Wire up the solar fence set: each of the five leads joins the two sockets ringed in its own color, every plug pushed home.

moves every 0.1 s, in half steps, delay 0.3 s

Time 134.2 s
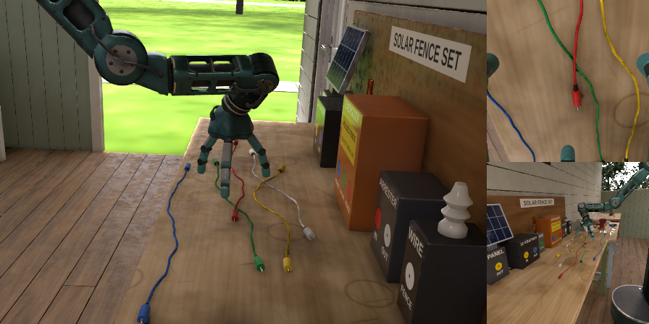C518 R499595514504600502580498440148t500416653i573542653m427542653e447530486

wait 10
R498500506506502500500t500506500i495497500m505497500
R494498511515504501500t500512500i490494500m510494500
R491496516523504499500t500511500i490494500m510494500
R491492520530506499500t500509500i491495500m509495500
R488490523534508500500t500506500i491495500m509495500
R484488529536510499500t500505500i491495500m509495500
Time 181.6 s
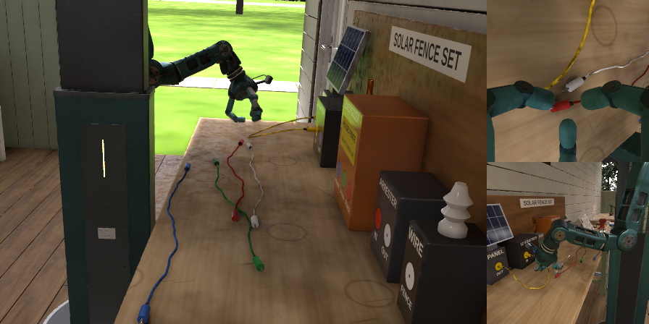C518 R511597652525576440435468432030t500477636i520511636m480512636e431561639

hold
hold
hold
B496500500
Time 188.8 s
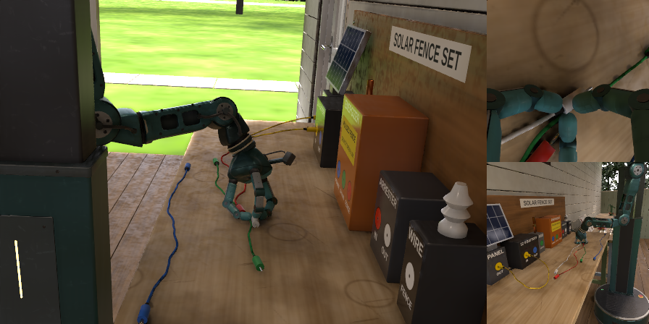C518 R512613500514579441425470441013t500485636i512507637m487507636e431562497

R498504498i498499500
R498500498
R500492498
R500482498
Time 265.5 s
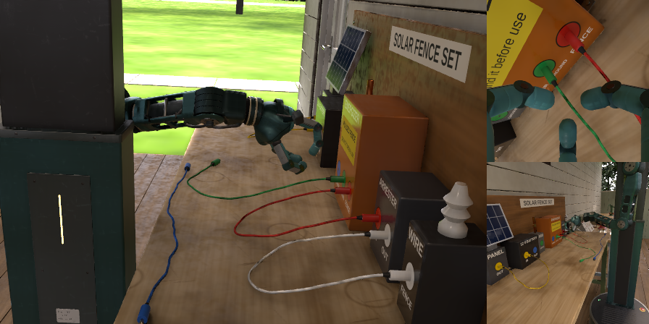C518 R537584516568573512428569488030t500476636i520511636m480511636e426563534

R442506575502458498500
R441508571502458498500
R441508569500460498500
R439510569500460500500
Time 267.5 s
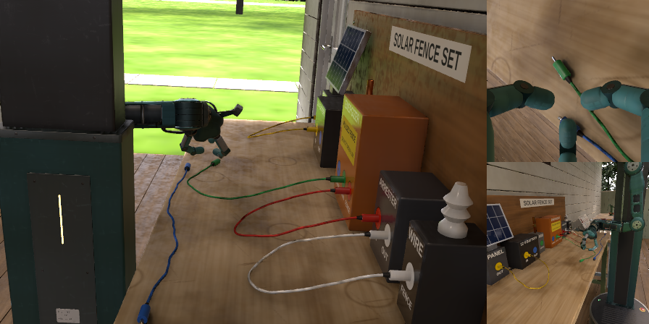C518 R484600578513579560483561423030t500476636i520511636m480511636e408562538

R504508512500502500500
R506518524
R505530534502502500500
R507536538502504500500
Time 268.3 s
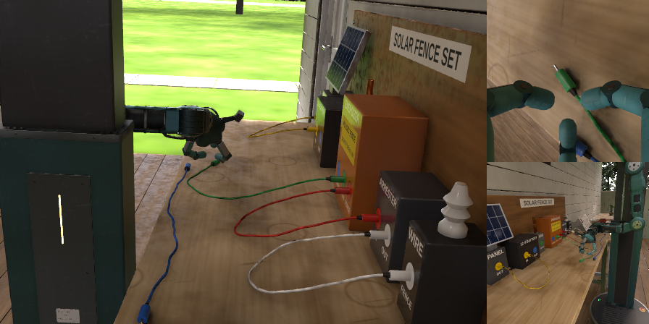C518 R485606585514579560481562424030t500476636i520511636m480511636e408562536

R502512506t500506500i496498500m504498500
R500510502
R500510500t500504500i496498500m504498500
R500512500t500503500i496498500m504498500
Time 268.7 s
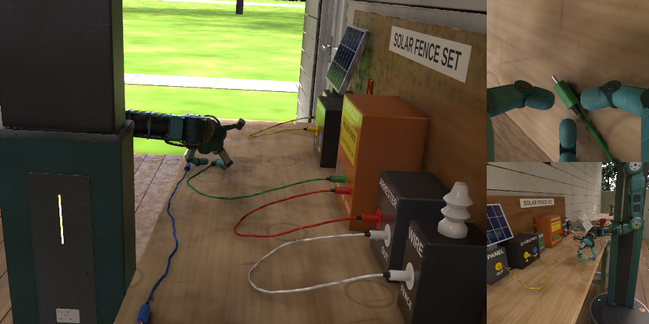C518 R486612590515579560480562424029t500477636i520511636m480511636e410562535

Rt500503500i496498500m504498500
Rt500503500i496498500m504498500
Rt500504500i496498500m504498500
Rt500504500m504498500
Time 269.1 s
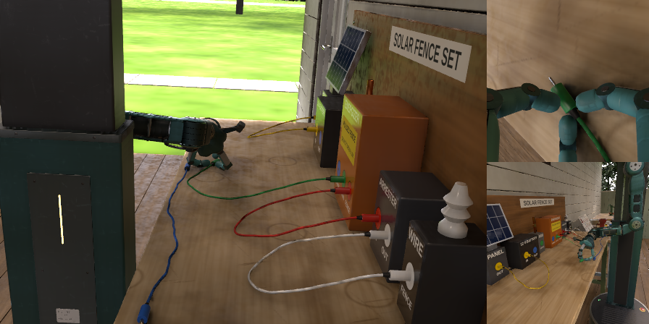C518 R487613590515579560480562424018t500483636i515509636m485509636e411562535

R498506502500500500500t500504500i497498501m504498500
Rt500502498i496498497m504498497
R498508502m504498496
hold
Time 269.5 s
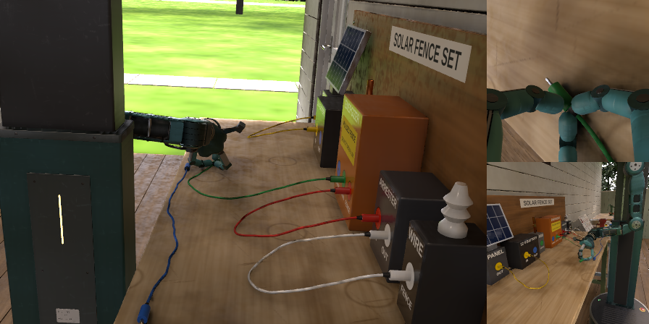C518 R487613590515579560480562424010t500487636i512507636m488507637e411562535

R498504502
R498500502i496498497m505498496
R498490502t500501500i495497496m505497496
R498480500i494497496m506497495
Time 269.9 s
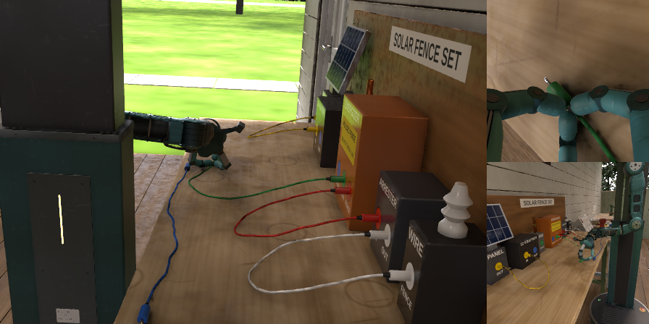C518 R487614590516579560480562424008t500488634i511506635m489506636e411562535

R500470500t500503500i493496496m507496495
R500464500t500504498
R500462500t500505498i493496495m508496495
R500466500t500504498i492495494m509495494
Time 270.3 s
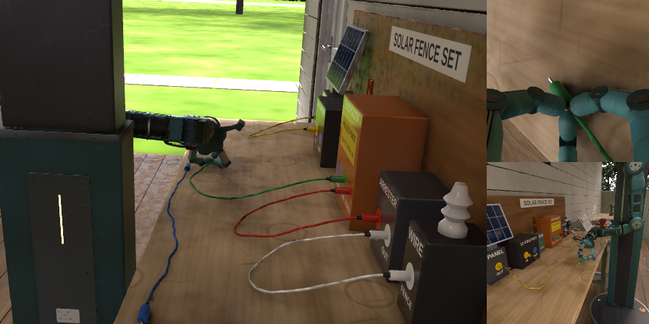C518 R486612590515579560480562424007t500488634i510506635m490506635e410562535

R500480500t500503499i491495494m509495494
R500494500t500503499i490494493m510494493
Rt500504498i489494492m511494492
Rt500504498i488493491m512493491
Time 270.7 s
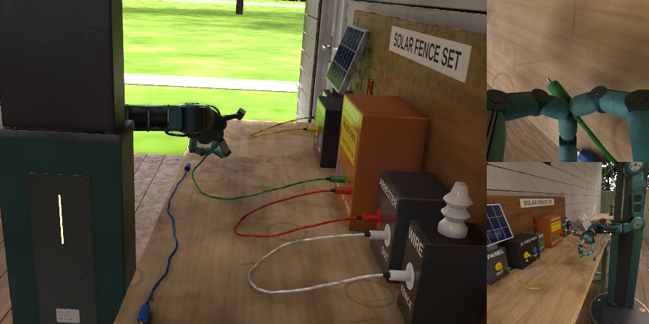C518 R486604590516579560480562424003t500492633i509505635m491505635e409562535

R502500500t500505498i487493490m513493490
R512496500502506498500t500505497i487492489m514492489
R526494503504512494500i486492488
R540492505508518492500t500506496i485491487m515491487
R552490503510524490500t500507496m516491487
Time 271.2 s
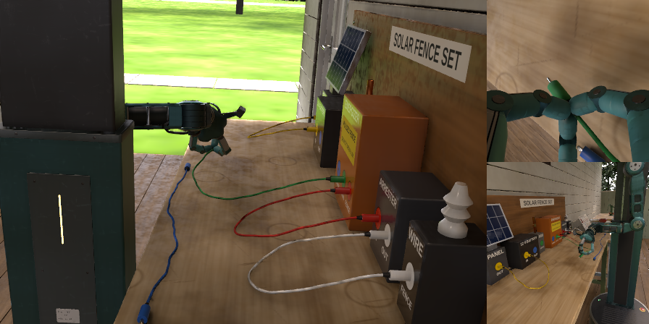C518 R486603590515579560480562424002t500494633i509505636m491505636e409562535

R562488501510530490500i484491486m516491486
R566486499508532488500t500507495i483490485m517490485
R568486495508534488500
R568488491508534490500t500509494i482489483m519489483
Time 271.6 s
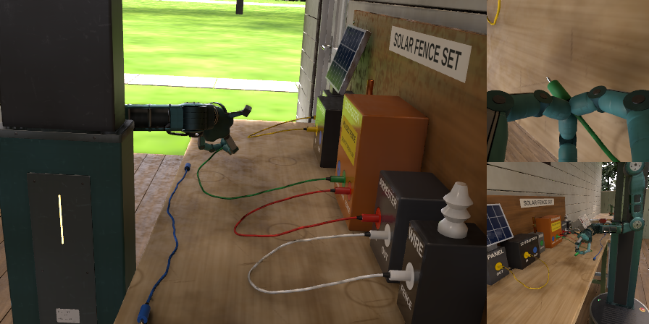C518 R495602591527575561474567430001t500494633i509505637m491505637e410562535

R566488487508536492500
R566488485506536492500i481489482m520489482
R564488483506536494500t500510493i480488481m520488481
R564486483506536496500
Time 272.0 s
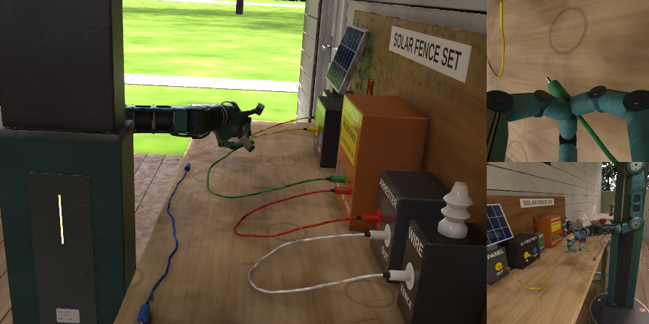C518 R510599590546568557464573442001t500495633i509505637m491505637e412563535

R562486481504538496500t500511492i479488479m522488479
R558486481504538498500
R552486479504536500500
R548488479502534502500
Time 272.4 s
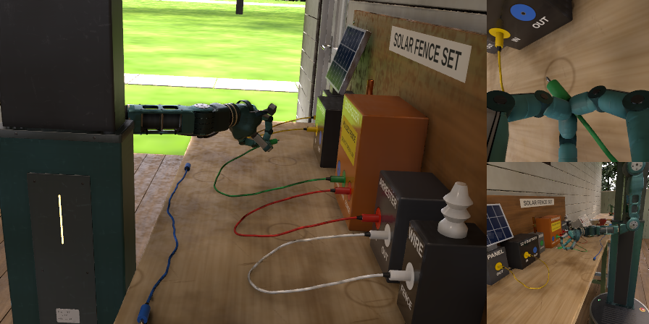C518 R524596586562563546453577457001t500495633i509505637m491505637e417563535

R542490481502530504500
R536492483502530506500
R530494479500532508500
R526496479500532512500
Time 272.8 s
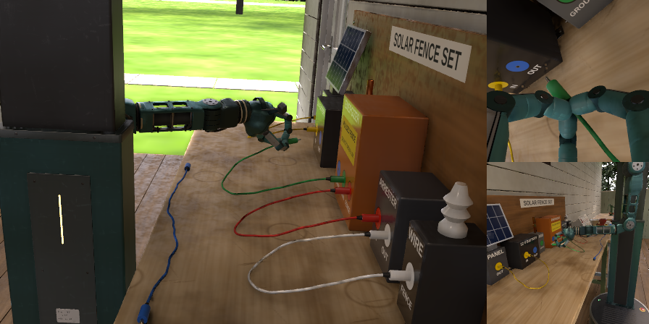C518 R536593582572562529444578472001t500495633i509505637m491505637e423563537

R520500476500534516500
R516502480500532516500
R522508482500526514500
R534516487500520512500
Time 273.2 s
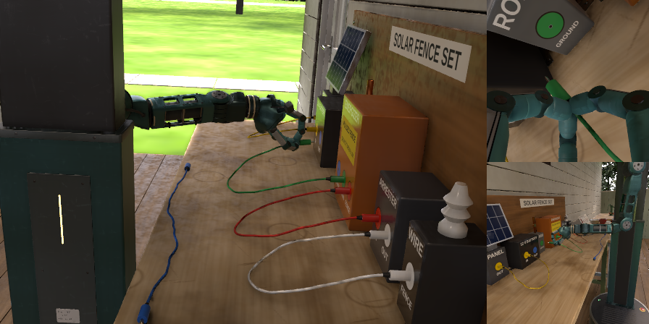C518 R543592577573567513435575487000t500495633i509505637m491505637e429563540

R538518491500514508500
R534514495500506504500
R520508496
Ri478487478
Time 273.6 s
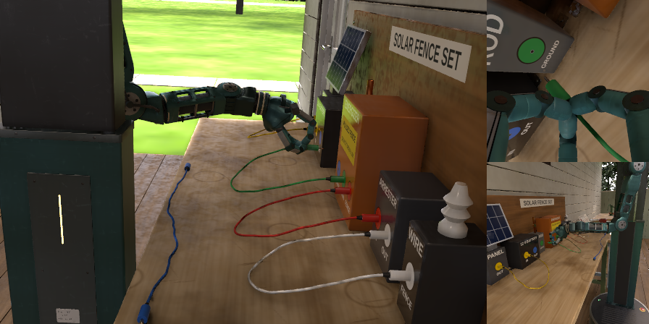C518 R548594573567574500426567500000t500495633i509505637m491505637e437561544

hold
hold
Rm522487478
hold
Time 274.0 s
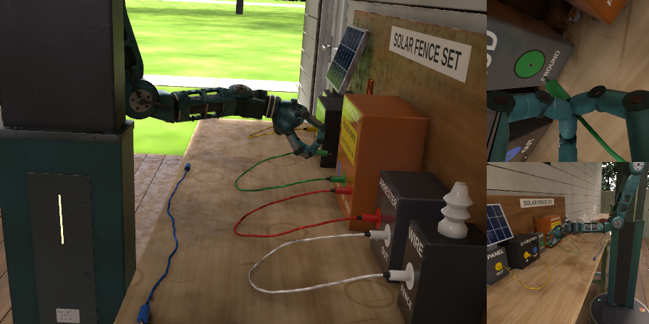C518 R553597572566575498425566502000t500495633i509505637m491505637e442560546

hold
hold
hold
hold
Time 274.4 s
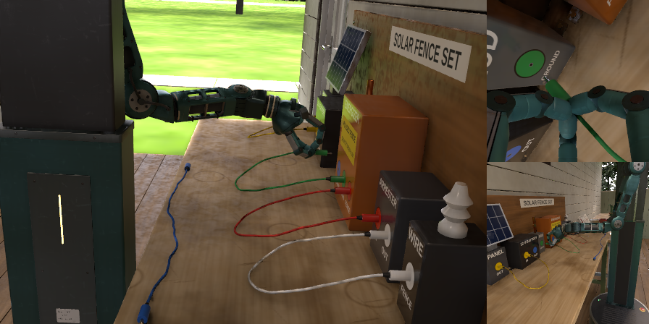C518 R553596572566575498425566502000t500495633i509505637m491505637e441560546

hold
R508502500500500498500
R516502500500498494500
R520502498500498492500
R520500498500498492500
R518500500
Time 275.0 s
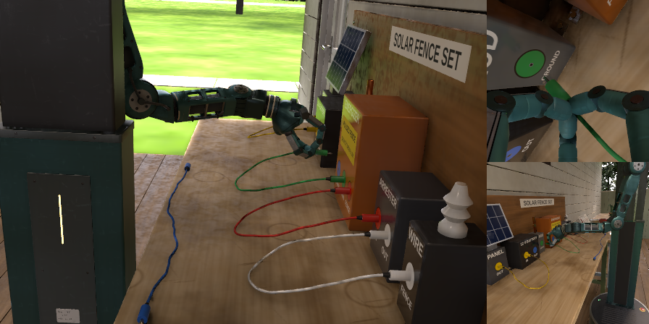C518 R553597572566575498425566502000t500495633i509505637m491505637e442560546

R514500500
R514500500
R514500500
R516498500
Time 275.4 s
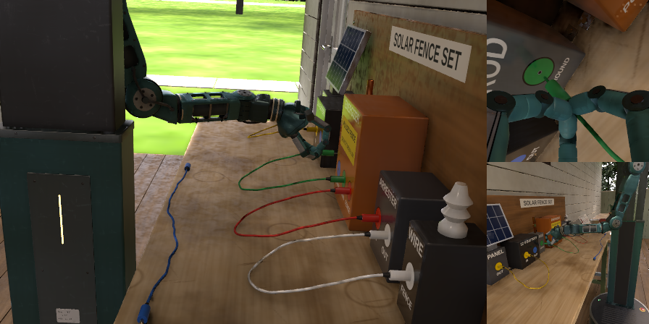C518 R557597572570572499428570501000t500495632i509505637m491505637e444559546

R514500498
R512498498
hold
hold
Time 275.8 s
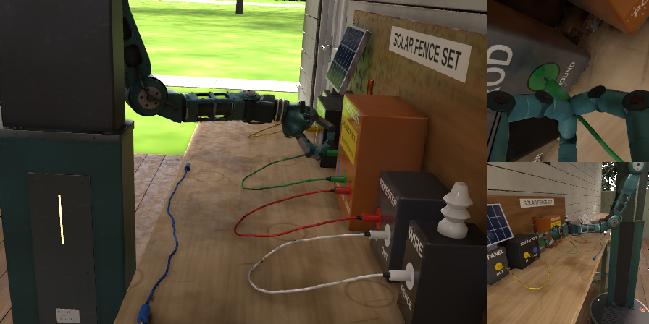C518 R560597572570572499428570501000t500495632i509505637m491505637e447558547

hold
R510498500
R514498500
R518498500
R522498498i478487479
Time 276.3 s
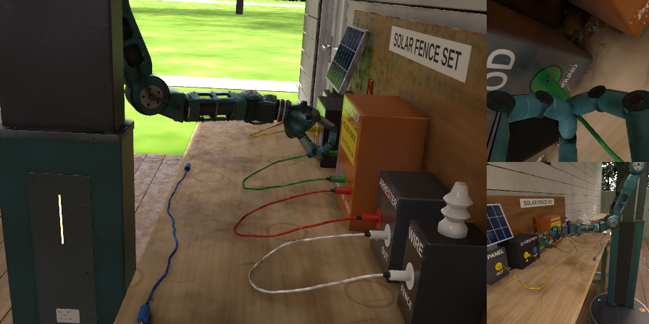C518 R561597572570572499428570501000t500495632i509505637m491505637e448558548

R526498499
R526498501
hold
hold
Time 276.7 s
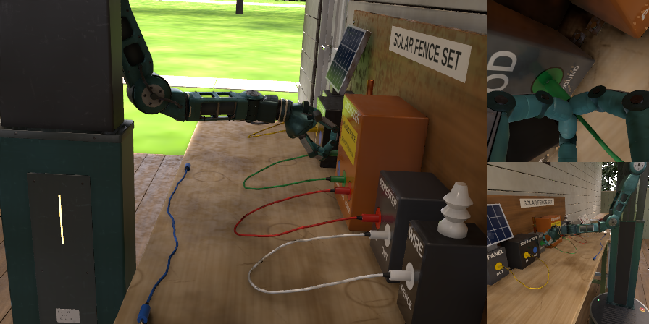C518 R562597572570572499428570501000t500496632i509505637m491505637e450557548

R524498501
hold
R520498500
R510498500t500510494
R502500502500500500500m522487479
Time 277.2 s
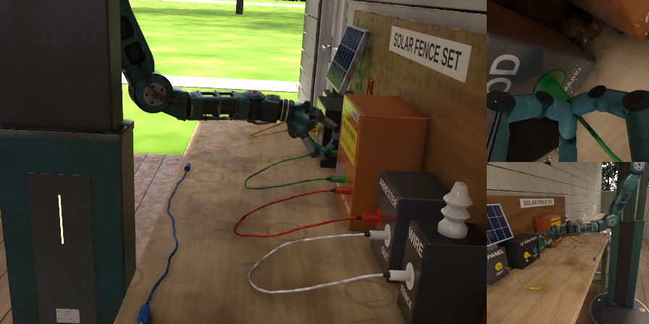C518 R563597572569572499428569501000t500496631i509505637m491505637e451557548

R500502502t500505497i483490485m517490485
Rt500496502i495497494m505497494
Rt500490504i503502499m497502499
Rt500490504i505503499m495503499
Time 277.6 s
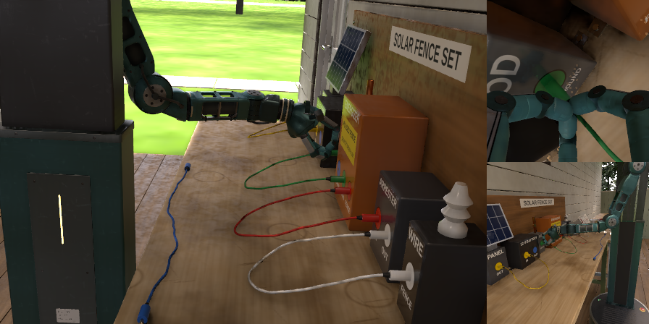C518 R563597572569572499428569501000t500496632i509505637m491505637e450557548

R500500502t500491503i505503500m495503500
Rt500493503
Rt500496502i501500500m499500500
R500500498t500497500i502501500m498501500
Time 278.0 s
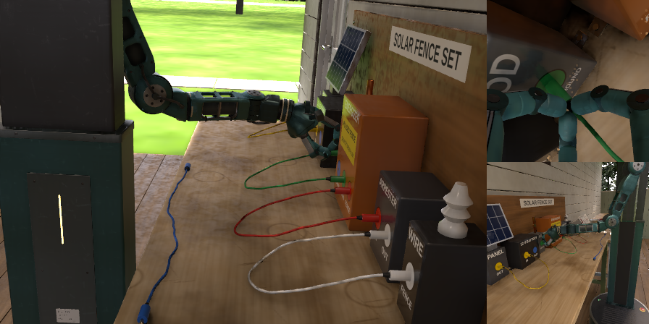C518 R563597572570572499428570501010t500488634i512507636m488507636e450557548

R496498498t500494500i506504500m494504500
R492496500
R490492500
R488484500
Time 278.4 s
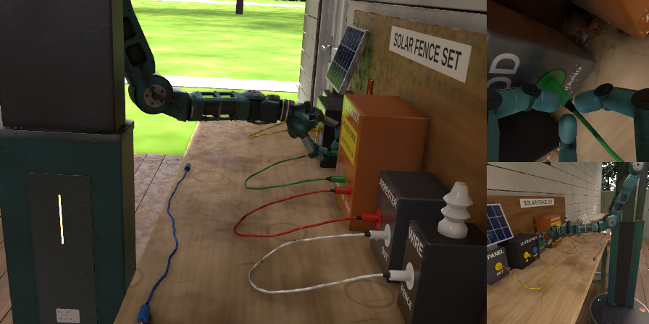C518 R563597572569572499428569501018t500482637i515508636m485508636e450557548

R480474500
R472464499
R464462497500492494500
R458468495498484490500
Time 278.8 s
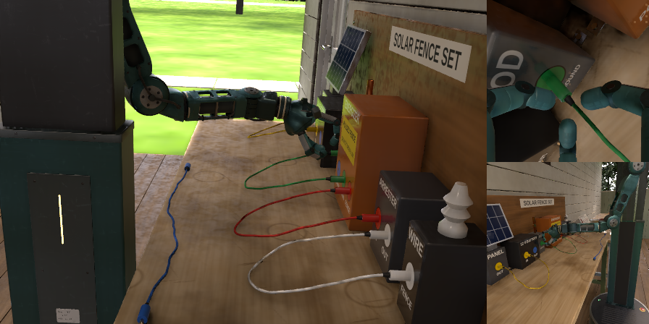C518 R561594572569572499428569501030t500477637i520512636m480512636e448558547

R462486491498476486500
R470502491498472484500
R472512493498472484500
R472510495498474486500
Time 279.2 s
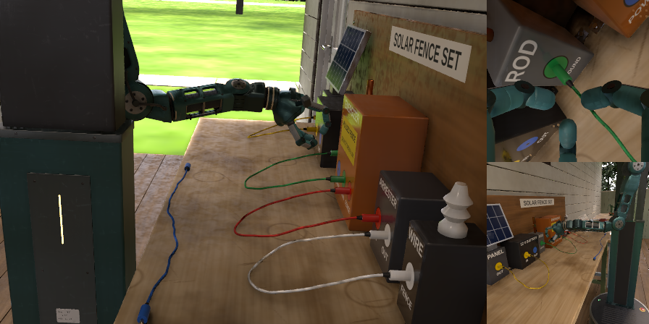C518 R553587572573569504432573495030t500477637i520512636m480512636e439561544

R474504495500478490500
R476502496500482494500
R476504496498484496500
R462506495496480496500
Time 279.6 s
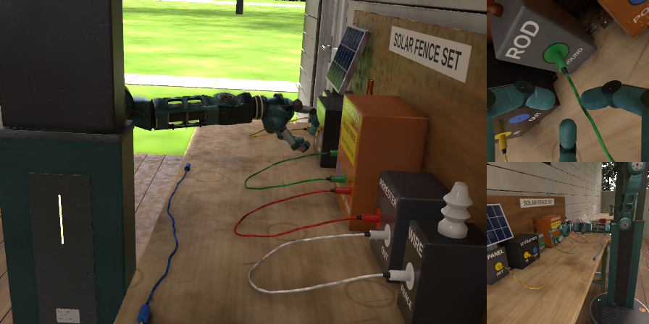C518 R547589570577561518442579482030t500477637i520512636m480512636e430563539

R446508495496472496500
R432510495496466498500
R424510494496464500500
R422510496496462502500
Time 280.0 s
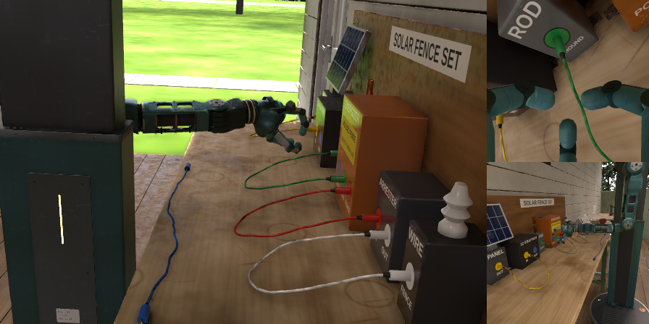C518 R540590570576558528448581473030t500477637i520512636m480512636e424563537

R420508498496462504500
R420504498494462506500
R418502498494464506500
R418500496492464508500
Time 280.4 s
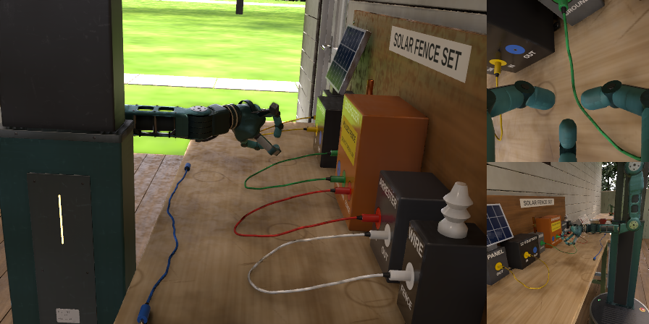C518 R524592569566560545457580457030t500477637i520512636m480512636e413563536

R416498494492464510500
R418498490492464512500
R416498490490466514500
R418498486488466514500
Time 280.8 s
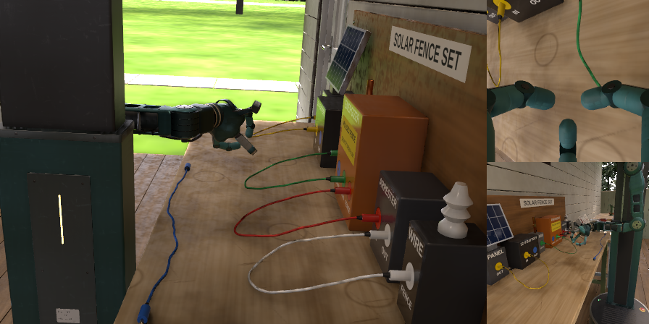C518 R506592569550565557466575443030t500477637i520512636m480512636e407562539

R418498484488466516500
R418500482486468518500
R420502480484470518500
R432514491490472512500
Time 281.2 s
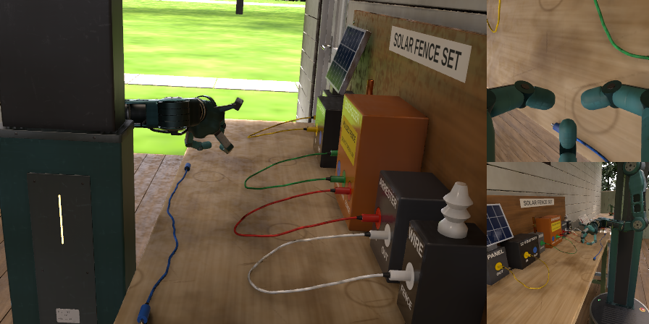C518 R487592566529574561475567430030t500477637i520512636m480512636e405561542

R448528505496476504500
R470534515502482498500
R486532518506488496500
R496520514
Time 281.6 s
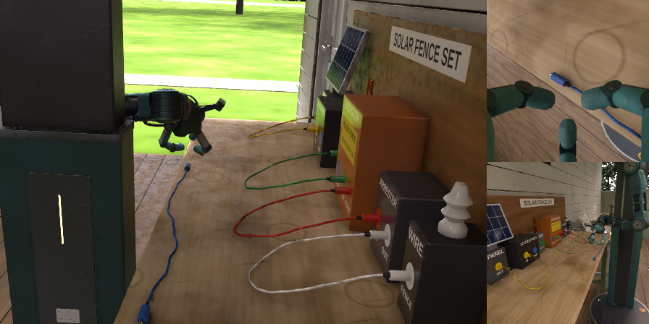C518 R471595564509581558484559421030t500477637i520512636m480512636e404561545

hold
hold
hold
R506516514500494498500
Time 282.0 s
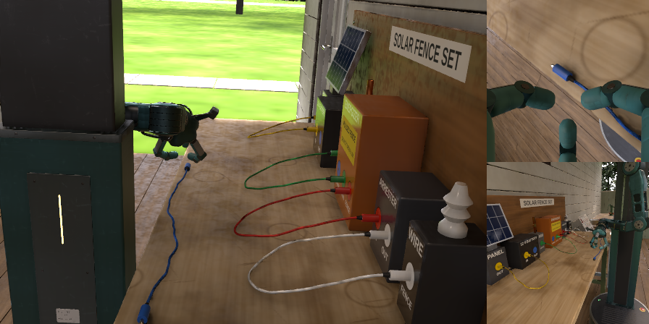C518 R468600567506579561491561422030t500477637i520512636m480512636e403561545

R509532530500488498500
R509544542502486498500
R507546544502488500500
R501540536500492500500
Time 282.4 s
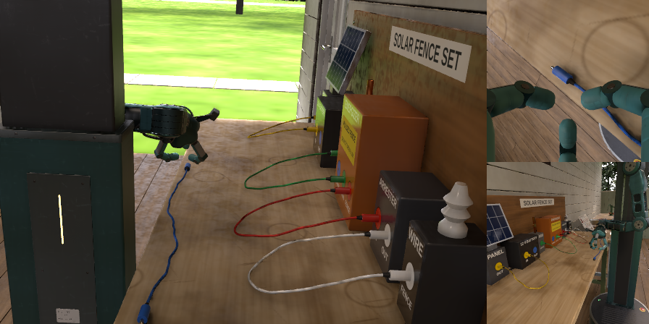C518 R468602569505579561494561421030t500477637i520512636m480512636e403561544

R500528524t500504500i498499500m502499500
R498518512t500506500i496498500m504498500
R498512504
R500510500t500504500i496498500m504498500
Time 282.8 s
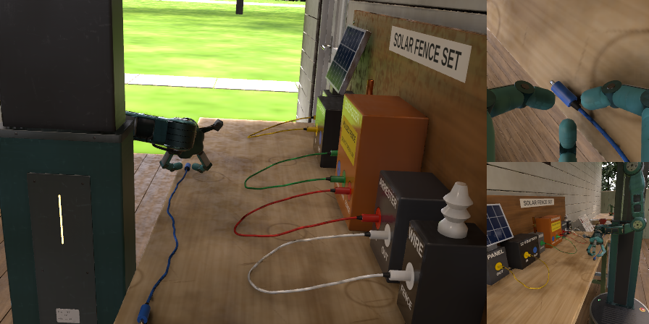C518 R469611577500579562500562421030t500477637i520512636m480512636e406562539

R502510498t500504500i496498500m504498500
R500508500i496498500m504498500
Rt500504500i497498501m504498500
Rt500502500i497498501m504497500
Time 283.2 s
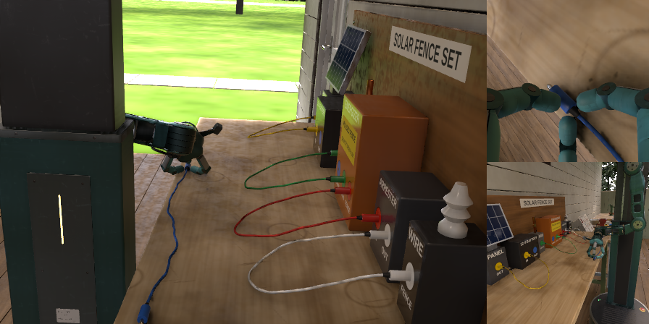C518 R469613578501579562500562421019t500483637i516509636m484509636e406562539

Rt500499500i496498501m501500500
Ri496498500m500500499
Ri496497500
Rt500503498i497498497m504498497
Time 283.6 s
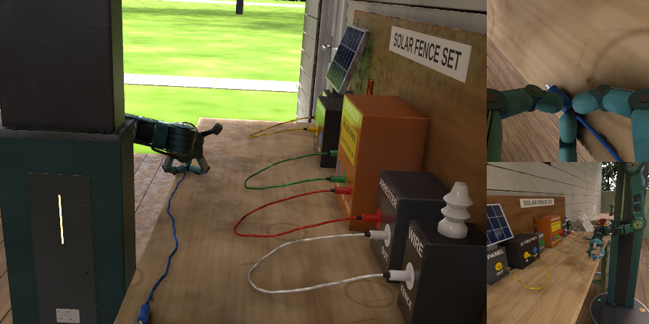C518 R469614578501579562500562421013t500486637i512507637m486508637e406562539

Rt500504497i497498497m506497497
R498502500t500504498
R500498500t500502499
R500490502i497498497
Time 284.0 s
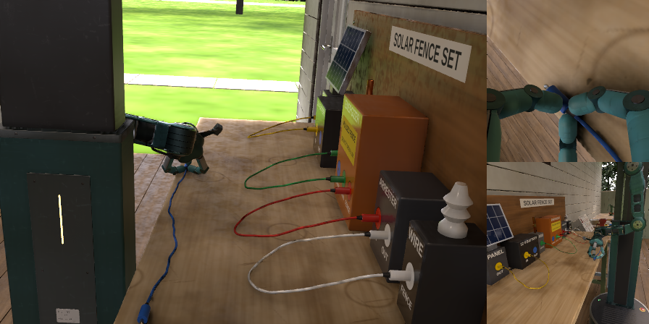C518 R469614578501579562500562421010t500485636i509505636m487508636e406562539

R500480502t500501500i495497497m505497497
R500470500t500503499i494497496m506497496
R500462500i494496496m506496496
R500462500t500504499i493496495m507496496
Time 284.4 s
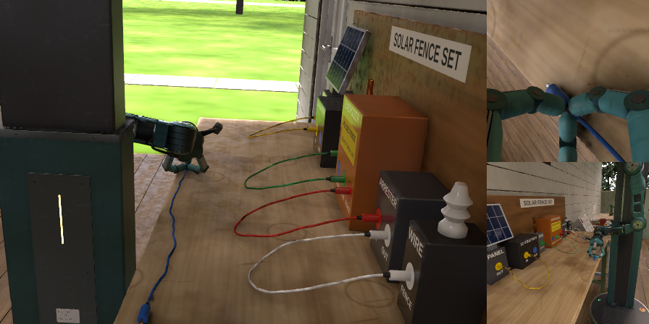C518 R469613578501579562500562421007t500488634i509505636m489506636e406562539

R500466500500498500500t500503499i492495494m508495495
R500480500t500503499m509495494
Rt500503499i490494493m510494494
Rt500503499i489494492m510494493
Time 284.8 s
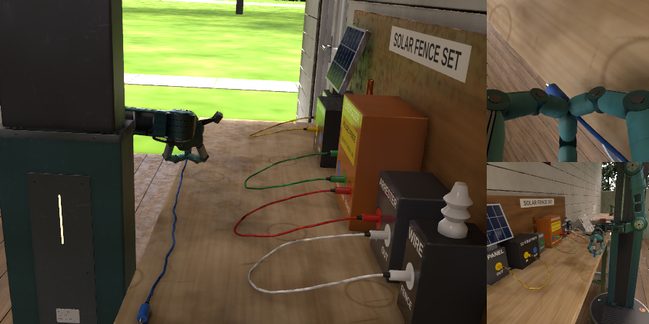C518 R469605578501579562500562421004t500491633i508505636m489506636e404561539

Rt500503498i488493491m511494492
Rt500504498i487493490m512493491
R504500500500502500500t500505497i487492489m513493490
R518498506502506498500i486492489m514492490
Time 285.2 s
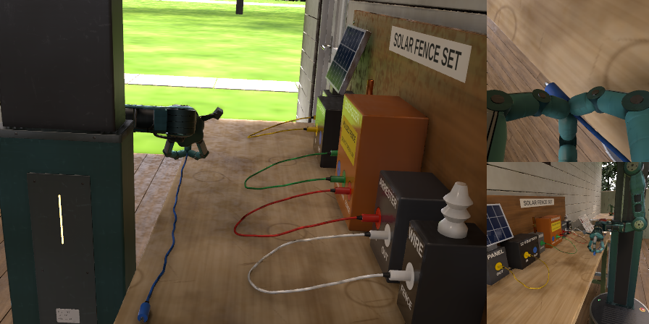C518 R469603578500579562500562421002t500493633i508505637m490506636e404561539

R536498517506512496500t500506497i485491488m514492489
R555496525508520492500t500506496i484491487m515491488
R571494529508526492500t500507496i483490486m516491487
R583492534508530490500t500508495i483490485m517490486
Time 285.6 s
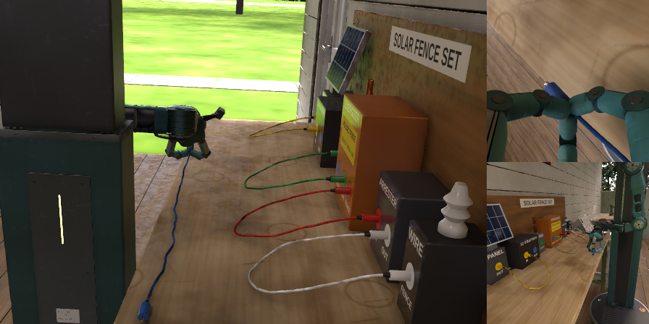C518 R473603579504578563498563422002t500493633i508505637m490506637e405562539

R591490538510534490500t500508494i482490484m517490485
R591488536510536490500t500509494i481489483m518489484
R591488534508536492500t500509493i480489482m519489483
R587488534508536492500i480488481m519489482
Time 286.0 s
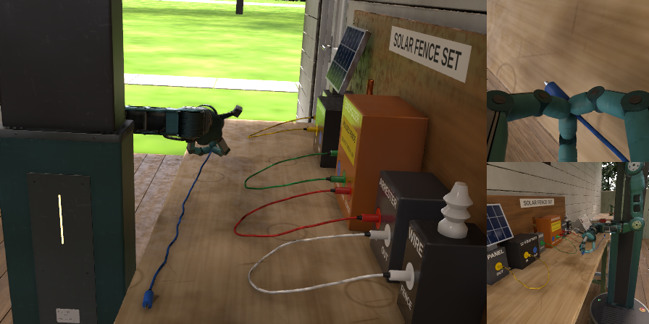C518 R488602586519574565488567427001t500494634i508505638m490506637e409562537

R585486532508536492500t500510493i479488480m520489481
R581484530506538494500t500510492i478488479
R577482530506538496500t500511492m521488480
R571480529508538496500i477487478m521488479
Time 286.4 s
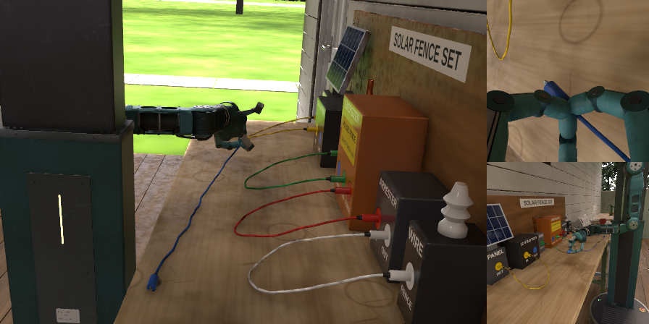C518 R507599593539568562474573436001t500494633i508505638m491505638e415563535

R567480529508538496500t500512491i477487477m522487478
R557480527506536496500
R549478525506534498500
R540482521504530500500
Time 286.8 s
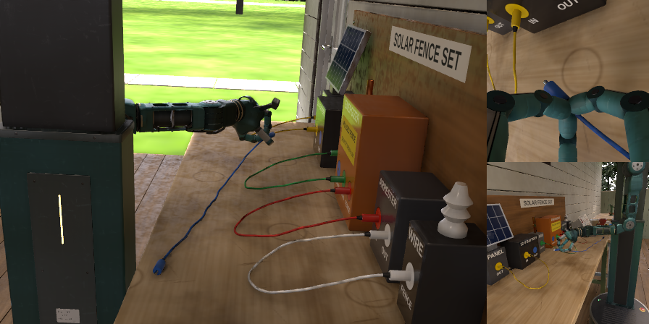C518 R524595599557564552460577449001t500494634i508505638m491505638e422563537

R532486517502526502500
R524490514502526502500
R522490514504528504500
R520492516504530506500
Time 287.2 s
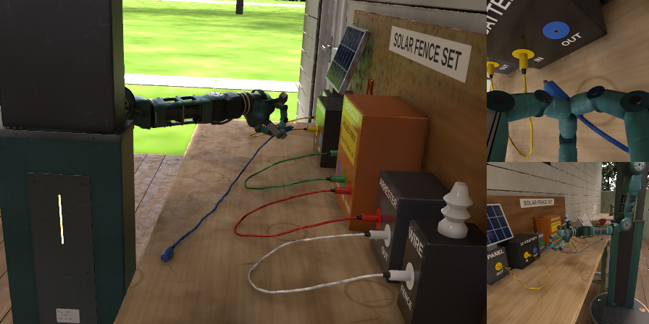C518 R534591604568562540451578462001t500494634i508505638m491505638e429563541

R516496516502532508500
R508502514502534510500
R500508512500536514500
R492510510500536516500
